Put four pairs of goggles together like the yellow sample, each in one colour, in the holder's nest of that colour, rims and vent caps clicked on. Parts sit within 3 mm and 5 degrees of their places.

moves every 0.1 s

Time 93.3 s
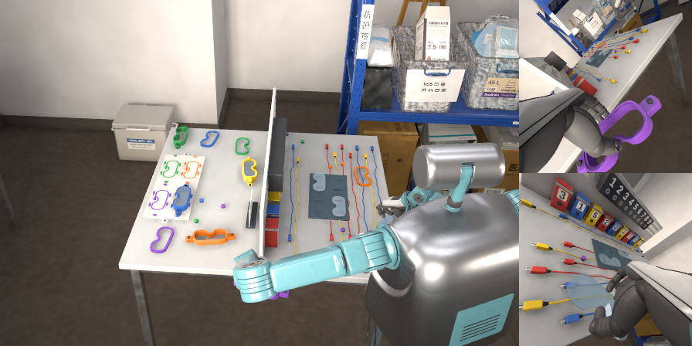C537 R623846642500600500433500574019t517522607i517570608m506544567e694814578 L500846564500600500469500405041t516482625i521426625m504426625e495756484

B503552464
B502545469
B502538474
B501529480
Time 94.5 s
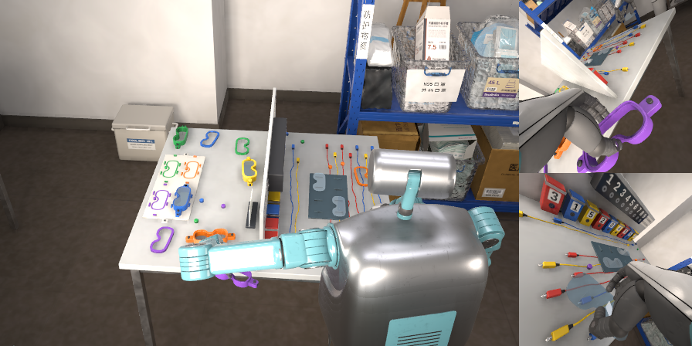C537 R612846632500600500448500585019t517522607i517570608m506544567e670814557 L477846578500600500453500412041t516482625i521426625m504426625e457756501

B506549462
B507555457
B508560453
B508563450
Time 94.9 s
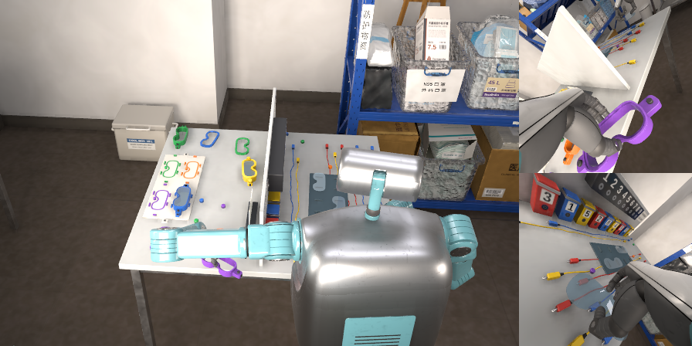C537 R605846628500600500459500591019t517522607i517570608m506544567e653814547 L464846592500600500442500419041t516482625i521426625m504426625e434756518

B508566447
B509568446
B509569445
B509568446
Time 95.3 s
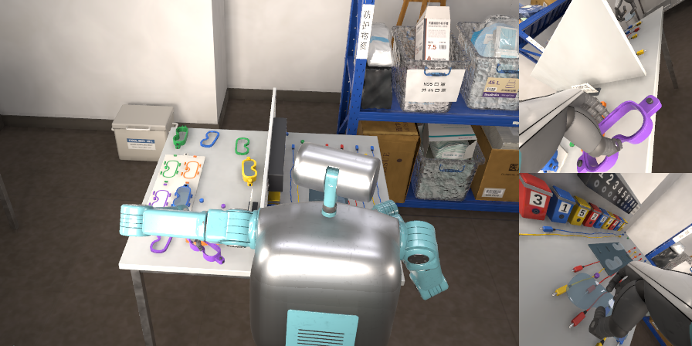C537 R595846624500600500475500597019t517522607i517570608m506544567e629814536 L450846611500600500429500429041t516482625i521426625m504426625e409756543

B509566447
B509564449
B508560452
B506555456
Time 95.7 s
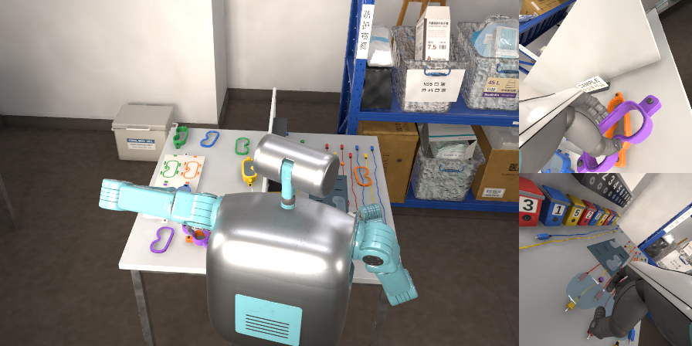C537 R585846622500600500490500599019t517522607i517570608m506544567e605814530 L440846632500600500419500441041t516482625i521426625m504426625e389756571

B505549461
B505542467
B504534473
B503526479
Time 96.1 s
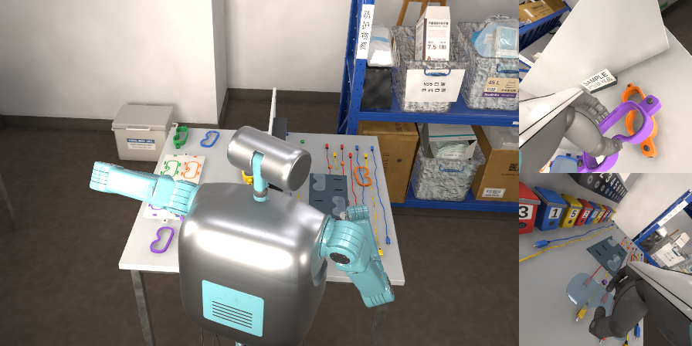C537 R578846622500600500500500600019t517522607i517570608m506544567e589814528 L435846647500600500414500450041t516482625i521426625m504426625e378756591

Lt500489498i499507499m501504499 B502518486
B501509493
B499505496
B495509493
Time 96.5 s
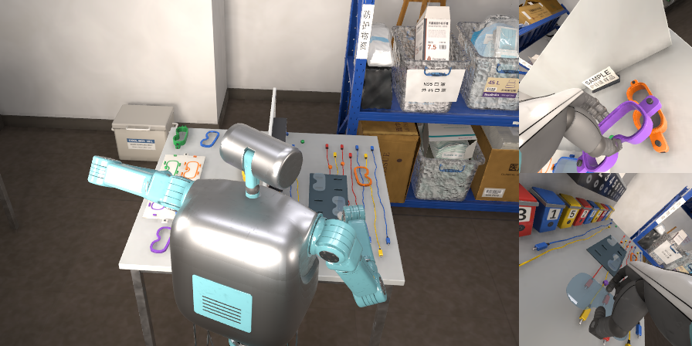C537 R577846622500600500503500600019t517522607i517570608m506544567e584814527 L434846651500600500412500452040t515482625i521426625m505426625e375756597

B491518486
B488529478
B485538471
B481545466
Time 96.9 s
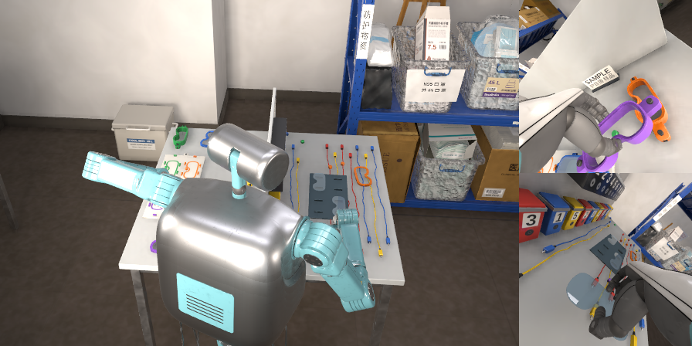C537 R570846616500600500509500600019t517522607i517570608m506544567e572814522 L430846654500600500409500458040t515482625i521426625m505426625e367756604

B479551461
B477557457
B476561454
B476563453
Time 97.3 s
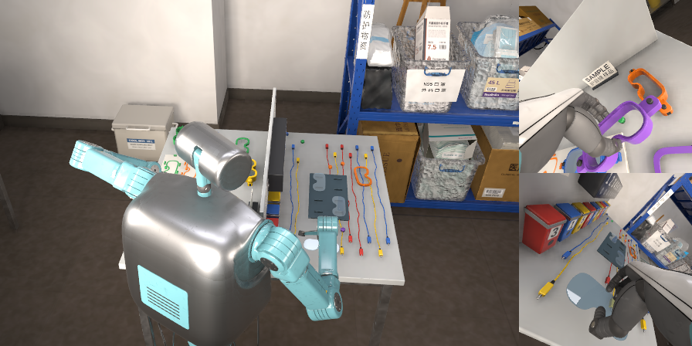C537 R555846607500600500522500598019t517522607i517570608m506544567e545814513 L420846662500600500405500470040t515482625i521426625m505426625e352756620

B476563452
B476562453
B476559454
B478555457
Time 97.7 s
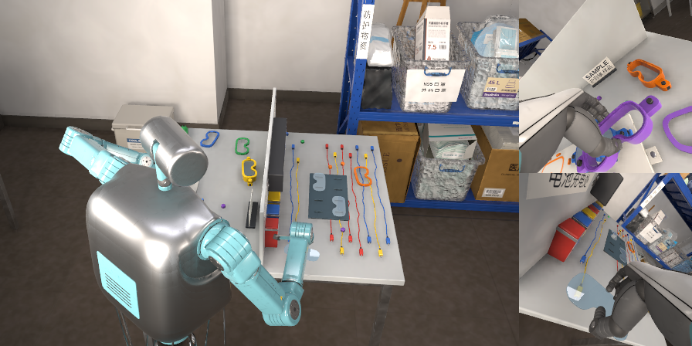C537 R537846599500600500536500593019t517522607i517570608m506544567e513814507 L412846673500600500401500484040t515482625i521426625m505426625e339756641

B480550462
B482544467
B485536472
B489527479
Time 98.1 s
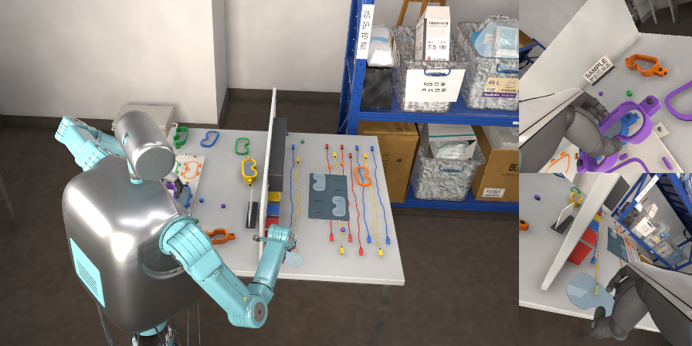C537 R523846594500600500545500589019t517522607i517570608m506544567e490814506 L406846681500600500400500494040t515482625i521426625m505426625e330756657

B492518486
B496508493
hold
hold
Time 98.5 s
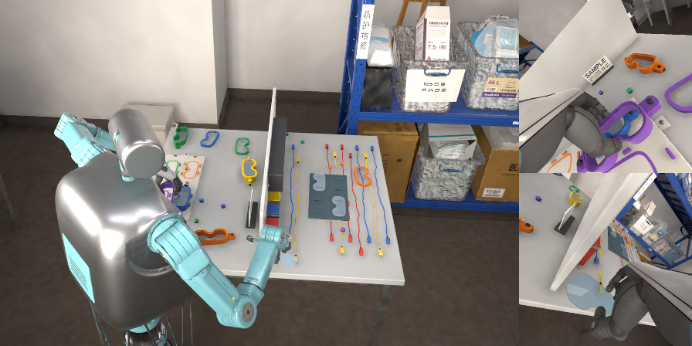C537 R520846593500600500548500588019t517522607i517570608m506544567e484814506 L405846683500600500400500497040t515482625i521426625m505426625e329756662

hold
hold
hold
hold
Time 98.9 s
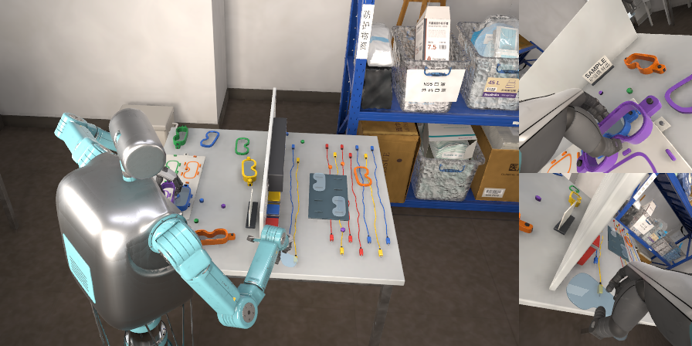C537 R520846593500600500548500588019t517522607i517570608m506544567e485814506 L405846683500600500400500497040t515482625i521426625m505426625e329756661

L493503508500502500500
L485507518500504501500
L477512526500506501500
L475515528500507501500
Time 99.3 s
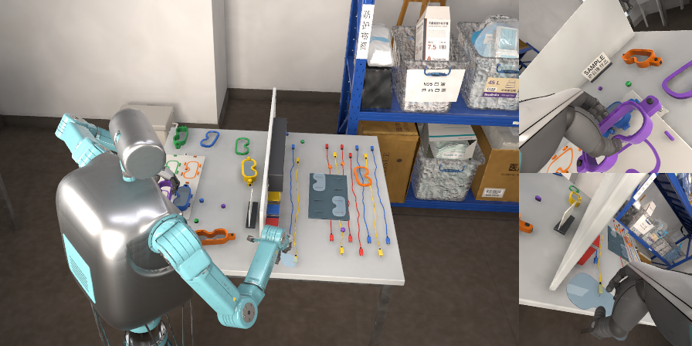C537 R520846593500600500548500588019t517522607i517570608m506544567e484814506 L400849689499600500400499502040t515482625i521426625m505426625e330757662

L480517523501505500500
L489517513501503500500
L495512506
L498506502
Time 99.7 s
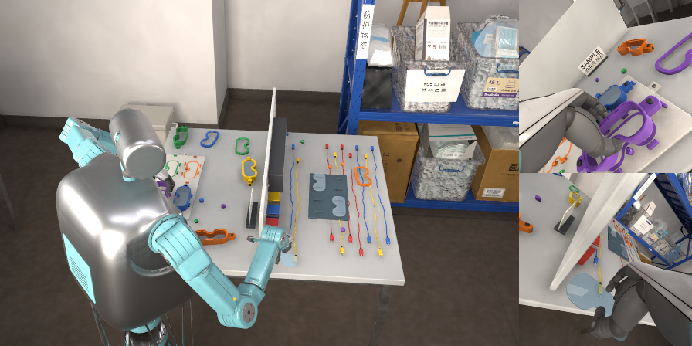C537 R520846593500600500548500588019t517522607i517570608m506544567e484814506 L394855696500600501400499507040t515482625i521426625m505426625e332761662

L499503500
hold
Rt499503498i500497499
hold
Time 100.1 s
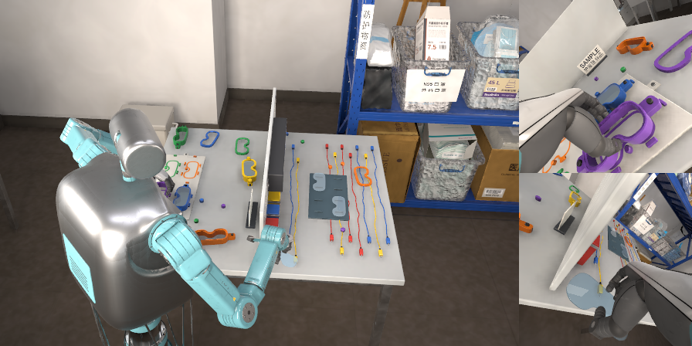C537 R520846593500600500548500588019t517522607i517570608m506544567e484814506 L394856696499600501400499507040t515482625i521426625m505426625e332762662

hold
hold
hold
L501501500499500500500
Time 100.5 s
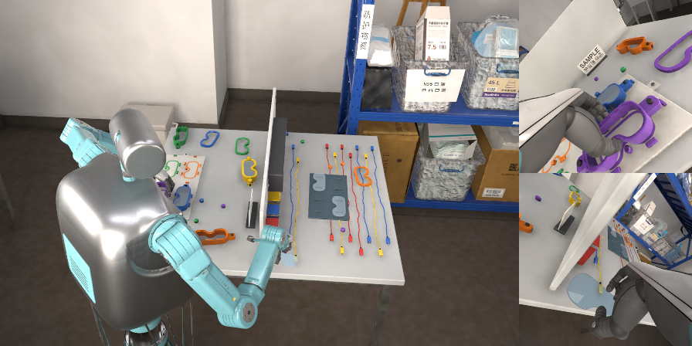C537 R520846593500600500548500588019t516523606i517570608m506544567e484814506 L394856696499600501400499507040t515482625i521426625m505426625e332762662

L501504499
L501506499
L500507499
L500507500
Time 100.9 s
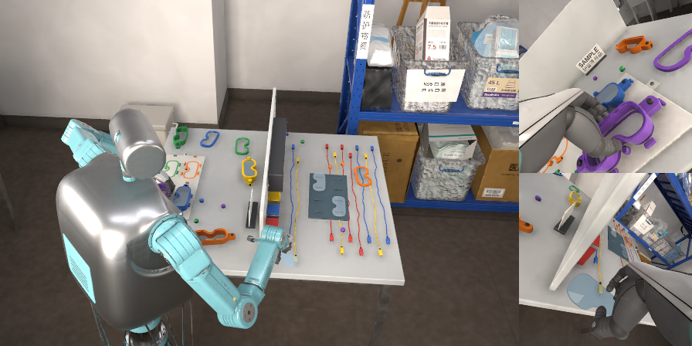C537 R520846593500600500548500588019t516523606i517570608m506544567e484814506 L394858696499600500400499507040t515482625i521426625m505426625e333763663

L500506500
L500505500
L500504500
L500503500
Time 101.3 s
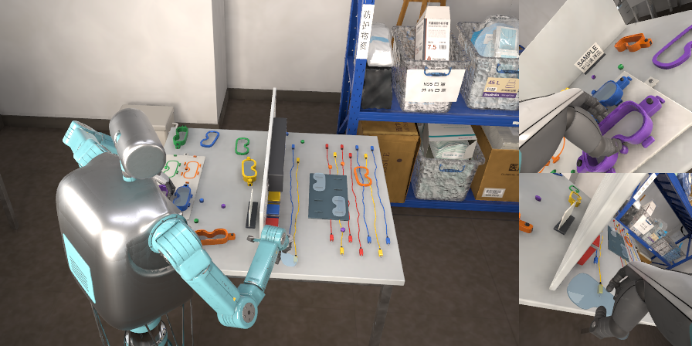C537 R520846593500600500548500588019t516523606i517570608m506544567e484814506 L395861696499600500400499507040t515482625i521426625m505426625e334765663

hold
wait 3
Lt501494499i500503499m500502499
L500499500t501500500i500501500m500501500
Lt500501500i500499500m500499500
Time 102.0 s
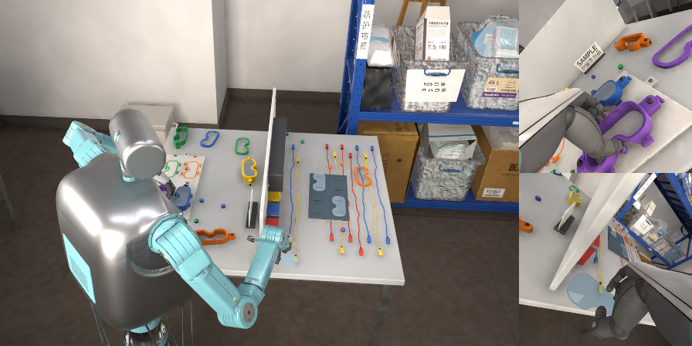C537 R520846593500600500548500588019t516523606i517570608m506544567e484814506 L395861696499600500400499507042t516483625i521425625m505425625e334765663

Lt500501500i500498500m500498500
Lt499502500i500498500m500497500
Lt500503500i500497500m500497500
Lt500503500i500496500m500496500
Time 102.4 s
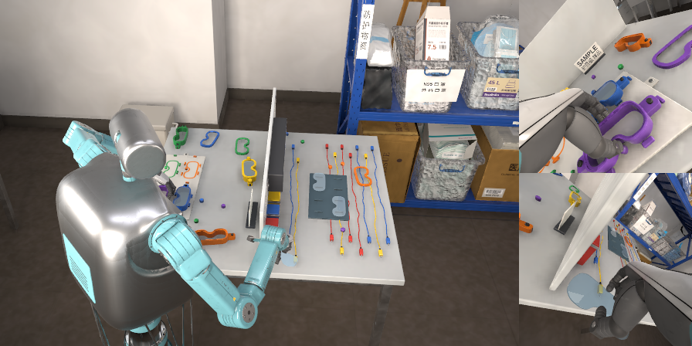C537 R520846593500600500548500588019t516523606i517570608m506544567e484814506 L395861696499600500400499507048t515485625i521423625m505422625e334765663

Lt500502500
L500495500
L501485498500501500500
L510481490500507500500t500501500i500499500m499499500
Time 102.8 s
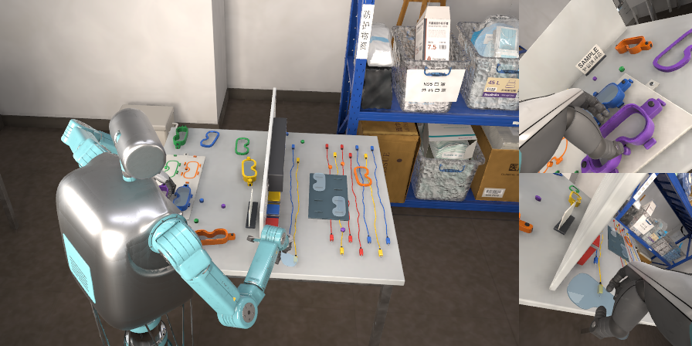C537 R520846593500600500548500588019t516523606i517570608m506544567e484814506 L395857695499600500400499508052t515487625i521420625m505420625e333763663

L522485477500516500500
L533492466499523500500
L538496460499526500500
L540498458500528500500e522513508
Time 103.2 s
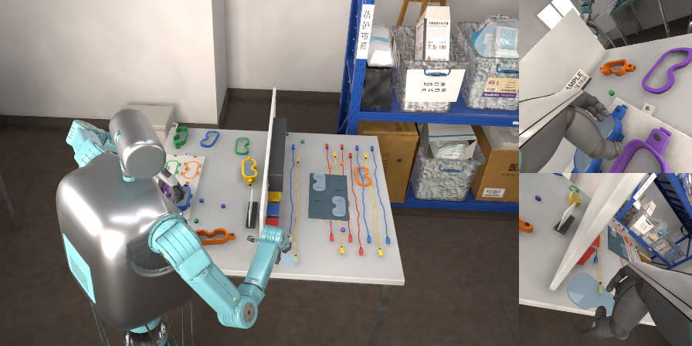C537 R520846593500600500548500588019t516523606i517570608m506544567e484814506 L408854681499600500408499540053t515487625i521419625m504419625e336765664

L540498458500528500500e526514508
L540498458499528500500e531516508
L539499458499528500500e535517507
L539499458500529499500
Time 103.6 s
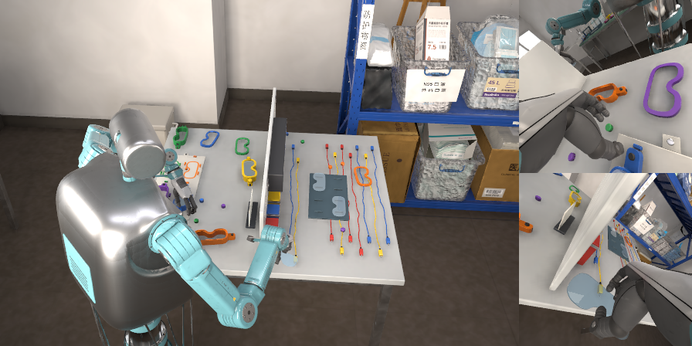C537 R520846593500600500548500588019t516523606i517570608m506544567e485814506 L425853663499600500432499573053t515487625i521419625m504419625e349771667

L540499458500528499500
Rt501501499i501495498 L540499458499528500500
L540499458499528500500
L538500460500527500500e554512495
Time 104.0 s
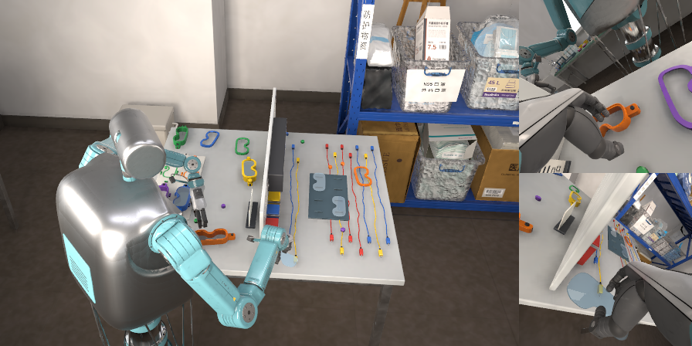C537 R520846593500600500548500588019t517522606i517570607m506544567e484814506 L441853646500600500467500594053t515487625i521419625m504419625e368779668

L534501463500524500500e552509492
L526505472500518500500e542508491
L515512483500511500500
L506512493500505500500
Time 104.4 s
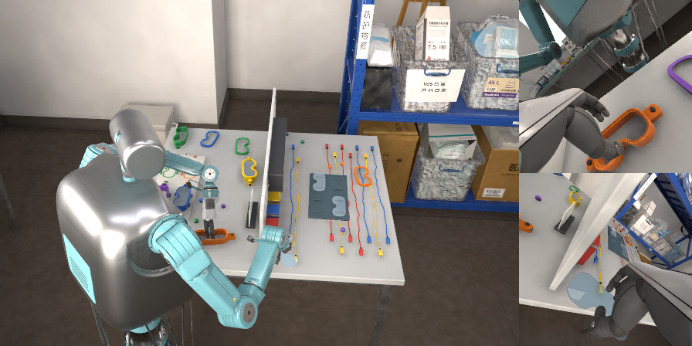C537 R520847593500600500548500588019t517522606i517570607m506544567e484814506 L451856636499600500489500599053t515487625i521419625m504419625e386782664

L502507498
hold
L500500500
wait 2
L501503500
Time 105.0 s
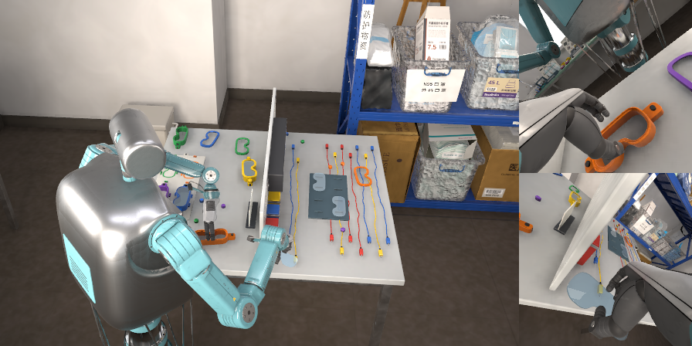C537 R520846593500600500548500588019t517522606i517570607m506544567e485814506 L451857636500600500490500599053t515487625i521419625m504419625e387783663

L502506500
L502510500
L501512500t500497500i500503500m500503500
L500512500t500495500i500505500m500505500
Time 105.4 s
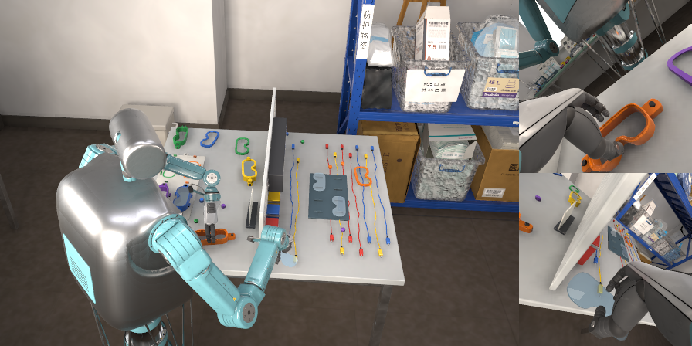C537 R520846593500600500548500588019t517522606i517570607m506544567e485814506 L452860636500600500490500599052t515487625i521420625m504420625e388785662

L500509500i500505500m500505500
L500505500t500495500i500505500m500505500
Lt500496500i500505500m500505500
Lt499500500i501500500m501500500
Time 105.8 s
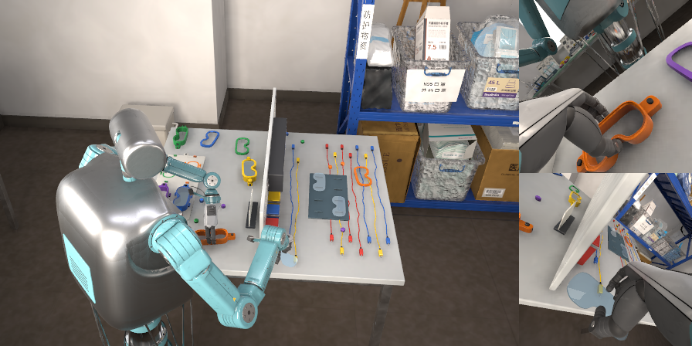C537 R520846593500600500548500588019t517522606i517570607m506544567e485814506 L452863636500600500490500599042t516483625i521425625m504425625e389786661

Lt500496499i500502499m500500499
Lt500491498i500504499m500501499
Lt501489498i500506499m500503499
hold
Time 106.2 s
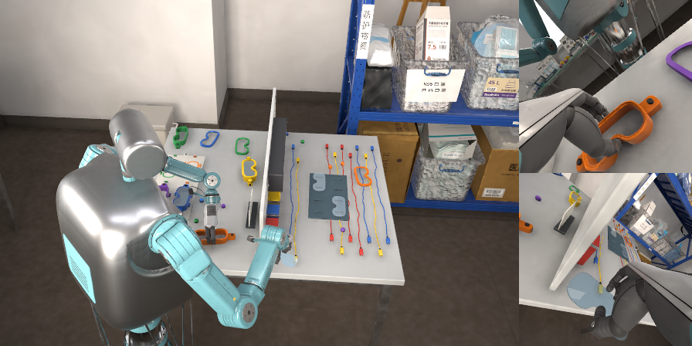C537 R520846593500600500548500588019t517522606i517570607m506544567e485814506 L452863636500600500490500599041t515481624i521425625m504425625e389786661

Li500507499m500505499
hold
R500500495500502500500 L500495499500498499500
R500500485500505500500 L500486499500494499500
R493499475500509500500t499502499 L500478498500487500500
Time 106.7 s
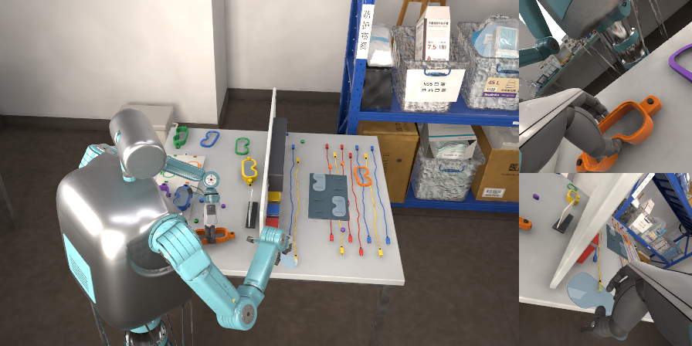C537 R520846591500600500550500586019t517522606i517570607m506544567e484814503 L452860635501600500486500599041t516482624i521426625m504426625e387785662

R481499468500512500500 L499474496500478500500
R469500466500512500500 L499474495500473500500
R458500469499511500500 L499477496500472500500e474485510
R455500475499510500500 L500481496500476500500
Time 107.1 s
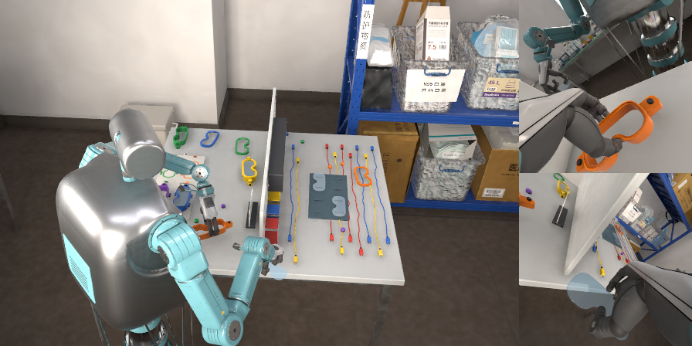C537 R509846578500600500564500577019t517523606i517570607m506544567e473818491 L451850634500600501453500588041t516482624i521426625m504426625e376780667

R456500482500508500500 L500487497500482500500
R463501487500506500500 L500492498499490500500
R473501491499504500500 L500496500499496500500
R484500495
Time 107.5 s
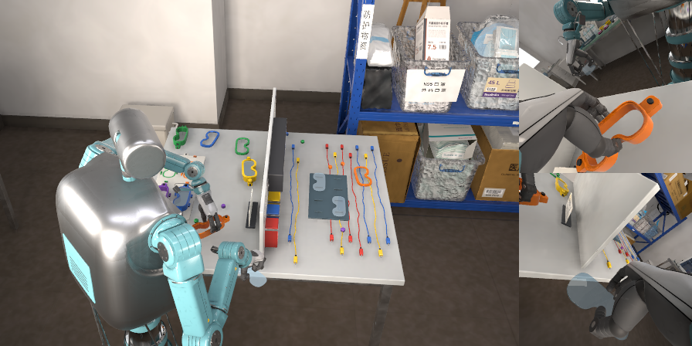C537 R493846571500600500571500570019t517523606i517570607m506544567e460819486 L451846633500600500439500579041t516482624i521426625m504426625e372778668

R493500498
R498500500
hold
hold
hold
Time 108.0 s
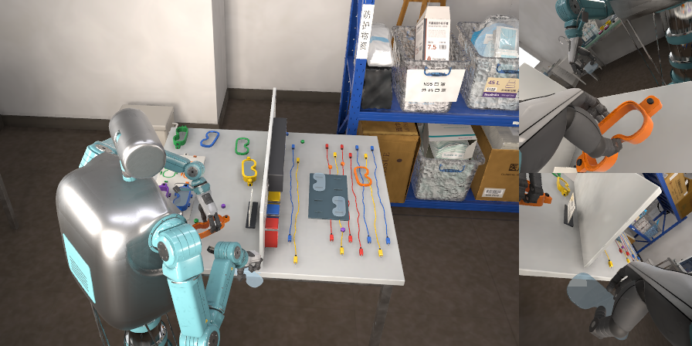C537 R491846571500600500571500570019t517523606i517570607m506544567e459820485 L451846633500600500439500579041t516482624i521426625m504426625e372778668

B495503498
B486509495
B475516491
B465523487
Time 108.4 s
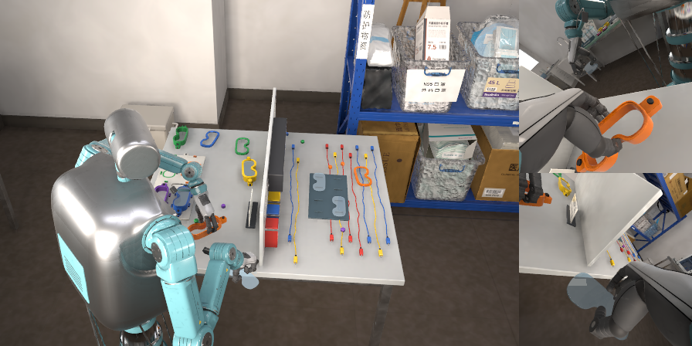C537 R486846569500600500572500569019t517523606i517570607m506544567e451820484 L447846631500600500440500580041t516482624i521426625m504426625e367778667

B457529484
B452532482
L499500500 B449534480
B447536479
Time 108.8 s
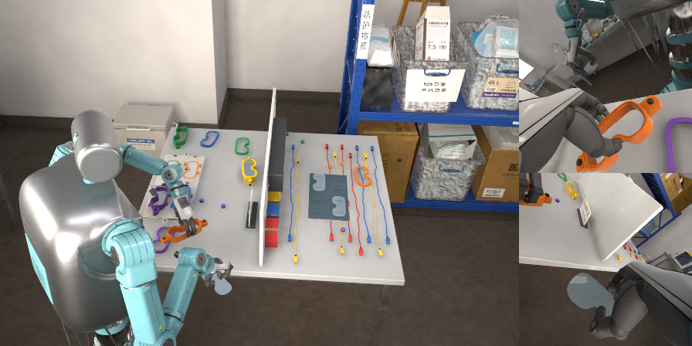C537 R462846562500600500576500565019t517523606i517570607m506544567e424820479 L427846626500600500444500583041t516482624i521426625m504426625e350778667

B447536480
B450534481
B454531482
B460527485
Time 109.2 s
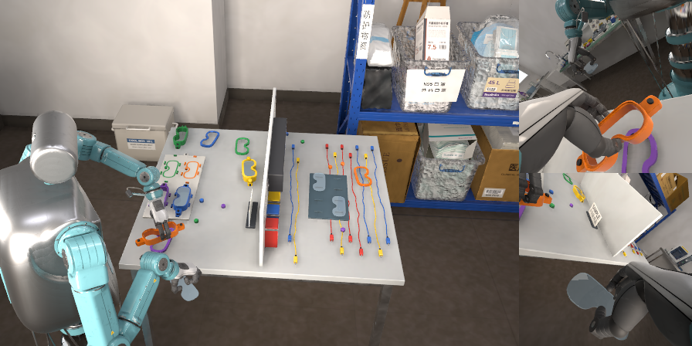C537 R436846556500600500579500561019t517523606i517570607m506544567e393820475 L404846622500600500449500586041t516482624i521426625m504426625e330778667

B468521488
B478515491
B488508495
B496504498
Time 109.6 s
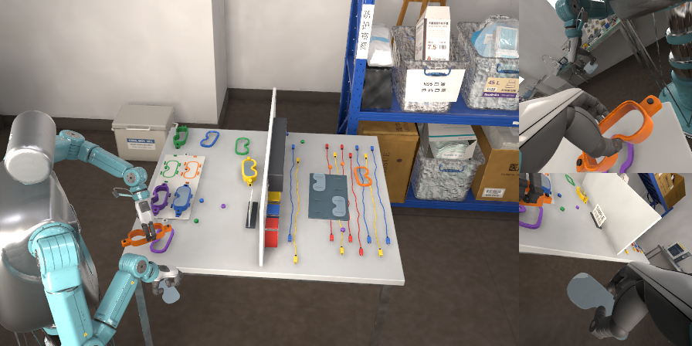C537 R424846553500600500581500558019t517523606i517570607m506544567e378820474 L394846621501600500452500588041t516482624i521426625m504426625e321778668

B500510498
B500522495
B498535491
B497545489
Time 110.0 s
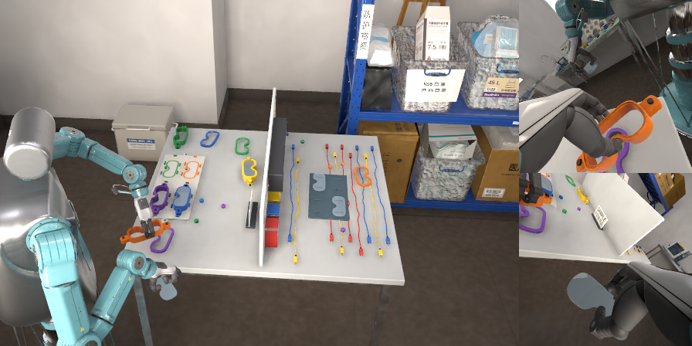C537 R420846559500600500582500557019t517523606i517570607m506544567e373820480 L391846627500600500453500588041t516482624i521426625m504426625e319778675

B497554487
R500500500500501500500 B497560485
B497564484
B497564485
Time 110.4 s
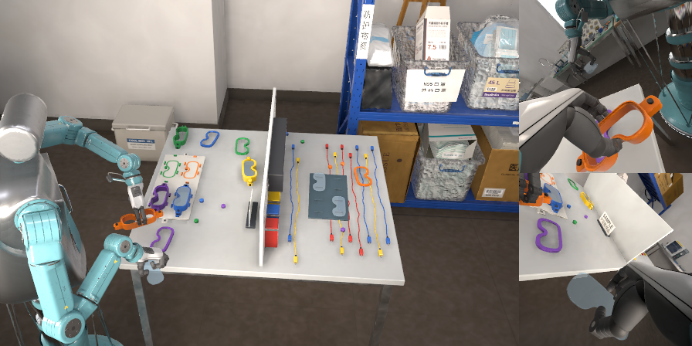C537 R406846576500600500585500553019t517523606i517570607m506544567e356820500 L380846646500600500457500590041t516482624i521426625m504426625e310778696

B497562485
B497558486
Lt502490499i499507499 B497551487
B498542489
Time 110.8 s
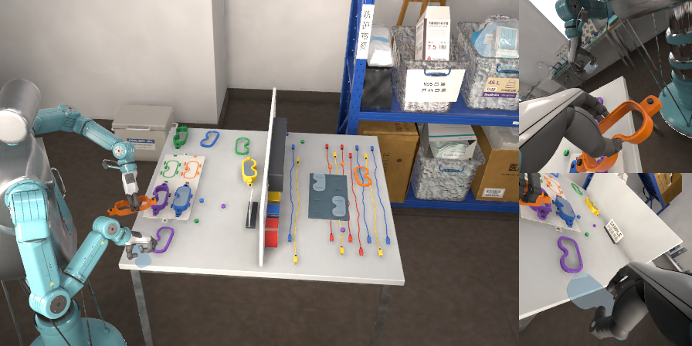C537 R394846595500600500587500549019t517523606i517570607m506544567e340820520 L371846665500600500461500592041t516482624i521426625m504426625e303778718

B498532492
B499520495
B500508498
B503505499
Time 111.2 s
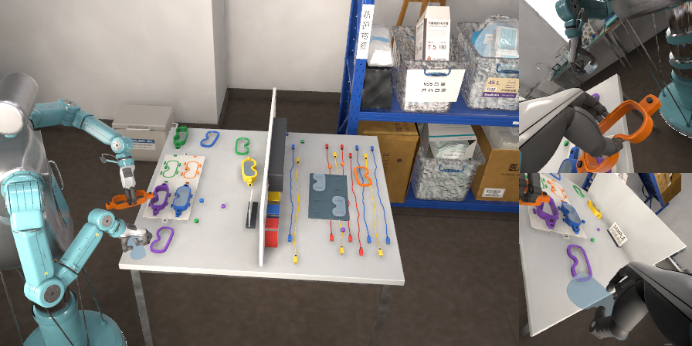C537 R389846602500600500588500548019t517523606i517570607m506544567e334820528 L367846673500600500462501593041t517482624i521426625m504426625e300778727

B508512498
Lt499489498m501503499 B514522495
B519532493
B524540492
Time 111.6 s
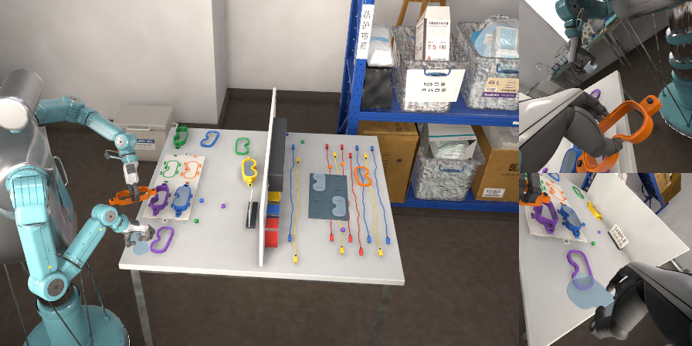C537 R391846610500600500588500547019t517523606i517570607m506544567e335820538 L370846681500600500464500593040t516482624i521426625m504426625e304778737

B528546491
B531551490
B533555489
R500500501 B534557488
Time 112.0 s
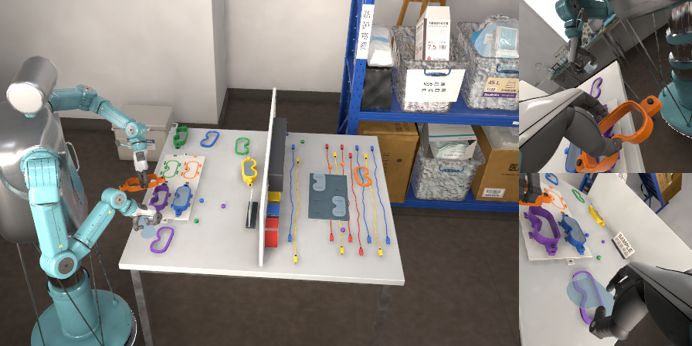C537 R394846632500600500590500544019t517523606i517570607m506544567e336820562 L375846704500600500466500594040t516481624i521426625m505426625e311778762

B535556488
B534555488
B532552489
B529548490
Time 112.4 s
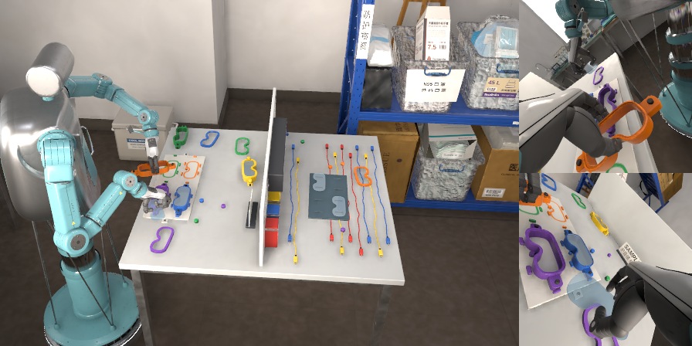C537 R399846657500600500591500541019t517523606i517570607m506544567e338820588 L383846729500600500470500595040t516481624i521426625m505426625e321778789

B526542491
B522535492
B517528494
B511519496
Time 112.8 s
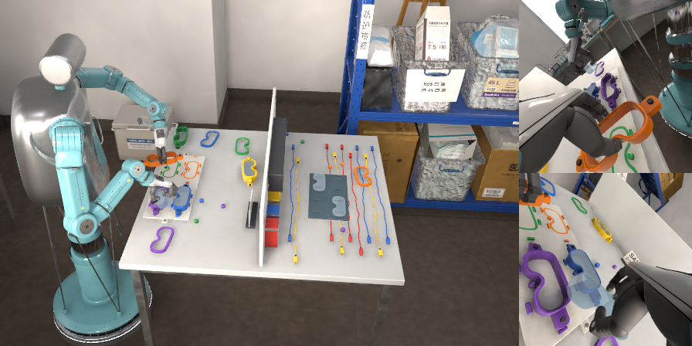C537 R403846673500600500592500538019t517523606i517570607m506544567e341820606 L389846746500600500472500596040t516481624i521426625m505426625e327778807

B506509498
hold
hold
hold
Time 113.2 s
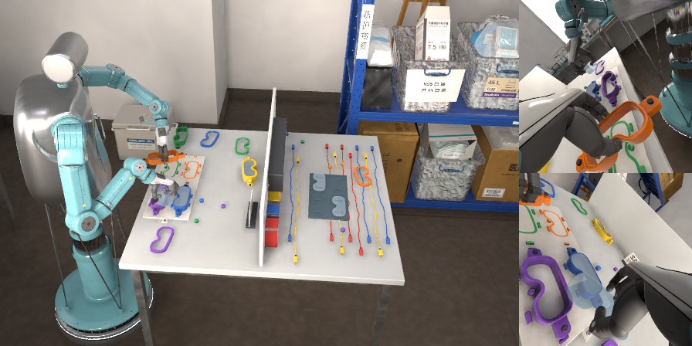C537 R404846675500600500592500538019t517523606i517570607m506544567e341820609 L389846748500600500472500596040t516481624i521426625m505426625e329778810

hold
hold
hold
hold
